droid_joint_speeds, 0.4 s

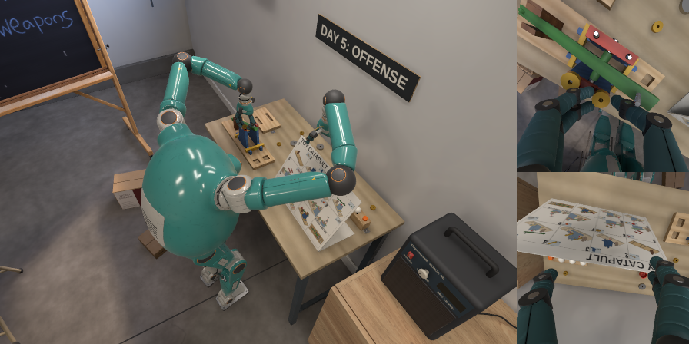R joints 110 73 -66 98 111 -105 -36, 453 -239 339, 0 0 -100, 0 100 0, 126, tips 0 -75 146, 12 74 147, -12 74 147. L joints 114 76 -98 117 -76 76 -12, 416 230 178, -1 3 -100, 30 -95 -3, 22, tips 0 20 145, 12 -20 147, -12 -19 146. Torso joints 463. Base. Camera -309 -760 1204, 42 51 -75, 77 -64 -1

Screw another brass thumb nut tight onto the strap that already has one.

[0.00, 0.00, 0.00, 0.00, 0.00, 0.00, 0.00, 0.00, 0.000, 0.000, 0.000, 0.000, 0.000, 0.000, 0.000, 0.000, 0.000, -0.09, 0.02, 0.11, 0.04, -0.07, 0.03, -0.99, 0.98, 0.000, -0.010, -0.007, 0.000, 0.005, -0.004, 0.000, 0.004, -0.005, 0.000, 0.000, 0.000, 0.000]
